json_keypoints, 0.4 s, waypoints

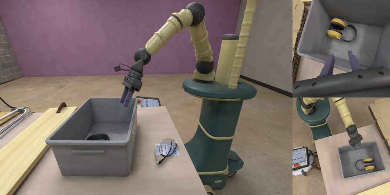R 579 356 233, 41 25 -88, 40 -91 -8, 40. Camera 497 951 503, -3 -92 -39, -100 4 -1
{"arm": {"points": [530.0, 325.7, 338.1, 567.2, 383.0, 235.0, 590.9, 328.2, 230.5]}}

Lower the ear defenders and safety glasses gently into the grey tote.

{"arm": {"points": [413.3, 352.1, 341.5, 439.0, 402.0, 231.3, 472.4, 352.4, 232.9]}}
